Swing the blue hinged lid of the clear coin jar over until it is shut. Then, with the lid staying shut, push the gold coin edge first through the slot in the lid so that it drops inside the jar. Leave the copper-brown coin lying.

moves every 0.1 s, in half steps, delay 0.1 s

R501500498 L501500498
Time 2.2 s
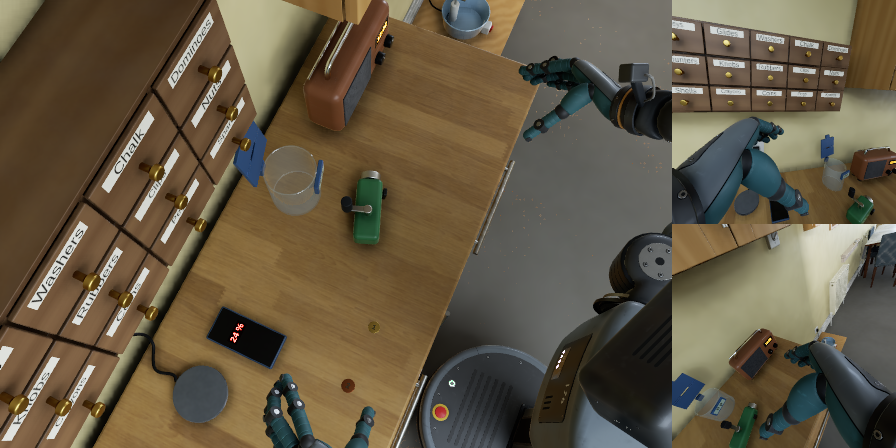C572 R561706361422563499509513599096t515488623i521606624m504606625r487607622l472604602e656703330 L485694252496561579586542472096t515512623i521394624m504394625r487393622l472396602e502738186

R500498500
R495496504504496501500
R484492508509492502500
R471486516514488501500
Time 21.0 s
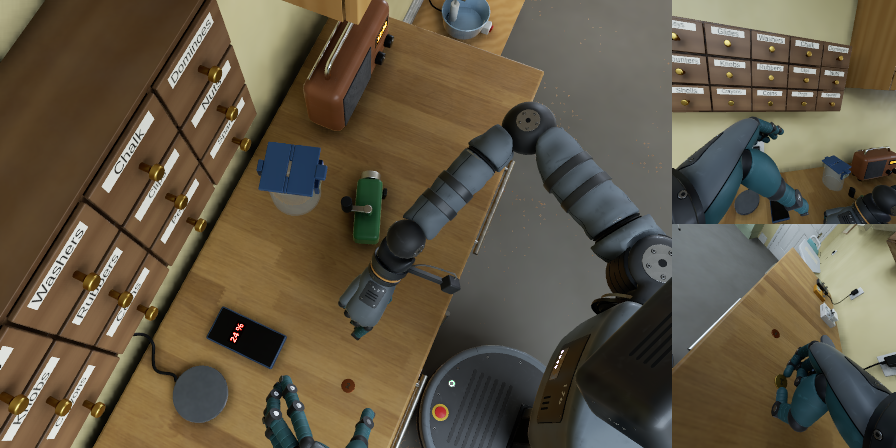C572 R497779295486599506448498414008t517530606i518563608m506544566r490541559l478541554e563714354 L485694251496561579586542472096t515512623i521394624m504394625r487393622l472396602e503738185

R479432549515488531500e529474514
R475438554515488531500e534476515
R473444557513490532500
R472446559513490532500
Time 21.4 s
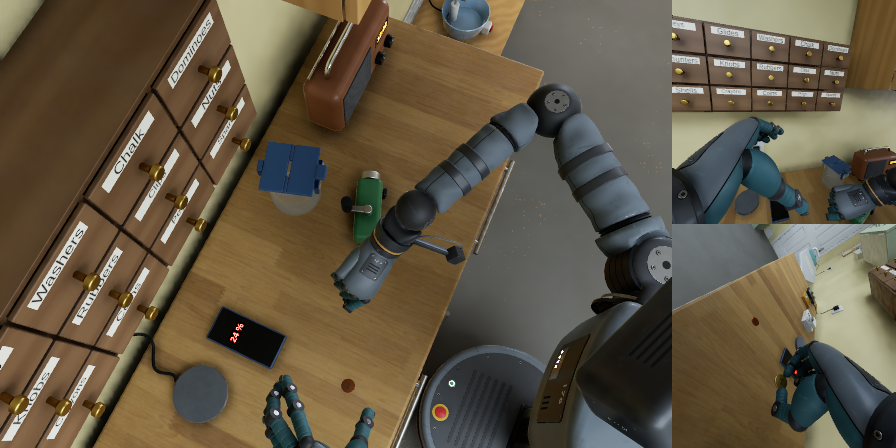C572 R491764307462591514457496410008t517530606i518563608m506544567r490541559l478541554e571708358 L485694251496561579586542472096t515512623i521394624m504394625r487393622l472396602e502738185

R472446559513490532500
R472446559515488533500
R470448560515488533500
R469454562513490532500
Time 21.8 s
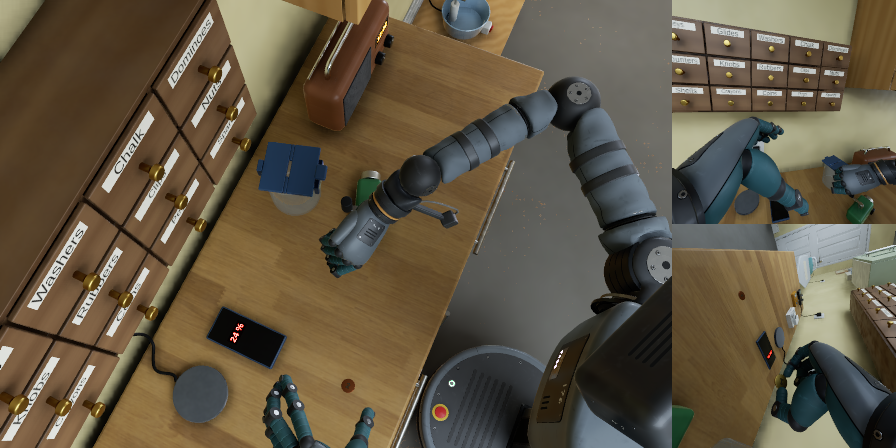C572 R483752320439577519466496406008t517530606i518563608m506544568r490541559l478541554e578708361 L485694251496561579586542472096t515512623i521394624m504394625r487393622l472396602e502738185

R469466566515490531500
R466478569515488531500
R464492573515490531500
R461502573516490532500
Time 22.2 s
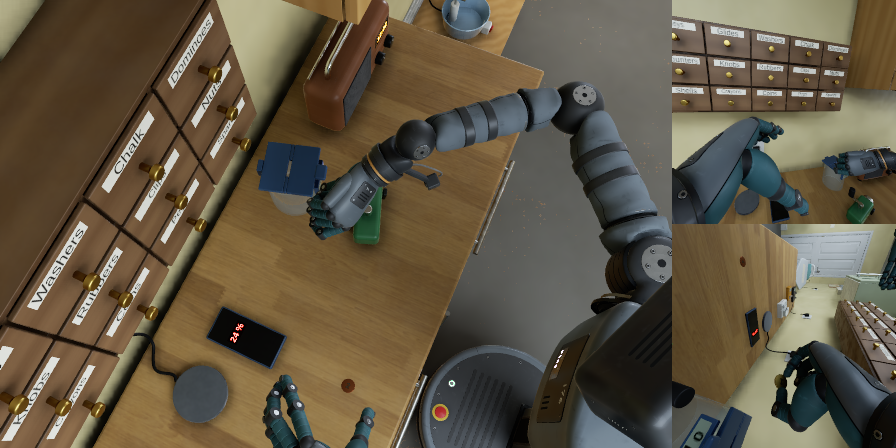C572 R474744335421558520474499403008t517530606i518563608m506544568r490541559l478541554e581713362 L485694252496561579586542472096t515512623i521394624m504394625r487393622l472396602e502738185

R460506575515488533500
R460506575515490531500e470548483
R465506568514492528500e463538480
R470502557514492525500e458536476
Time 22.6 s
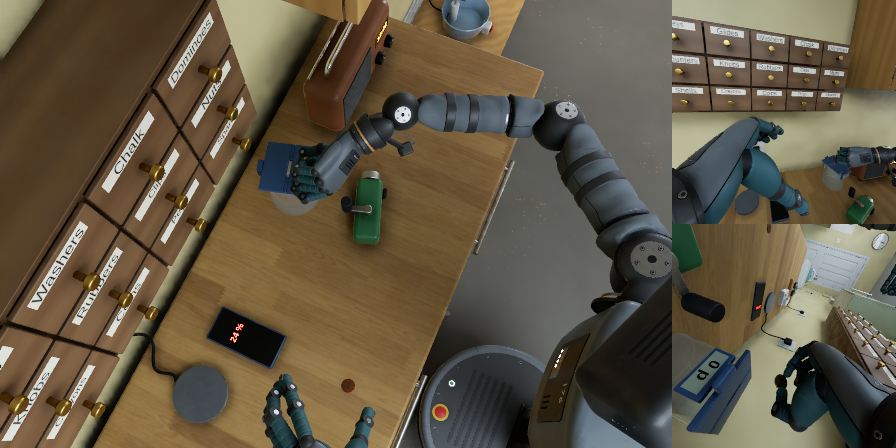C572 R465745352409537519481503402008t517530606i518563608m506544568r490541559l478541554e578724360 L485694252496562579586542472096t515512623i521394624m504394625r487393622l472396602e502738185

R480502540510494517500e462528477
R489502522504496511500
R496502509
R500498503503502502500
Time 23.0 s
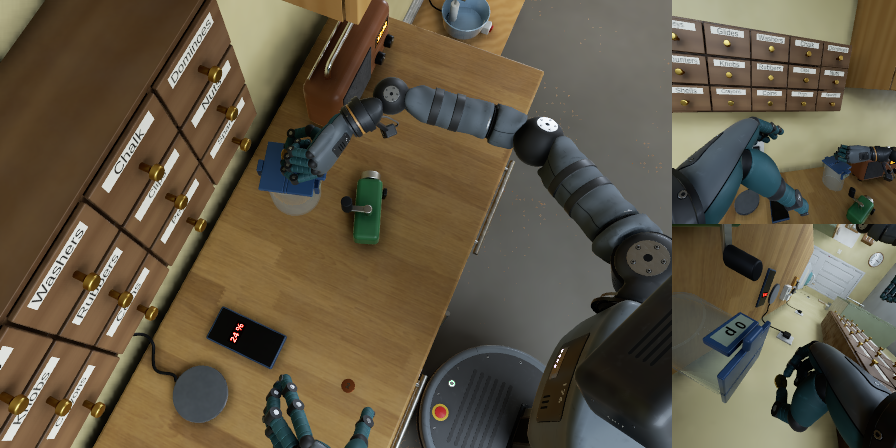C572 R460745360405525516485506401008t517530606i518563608m506544568r490541559l478541554e571730356 L485694252496561579586542472096t515512623i521394624m504394625r487393622l472396602e503738185

hold
hold
R503500500500500500500
hold
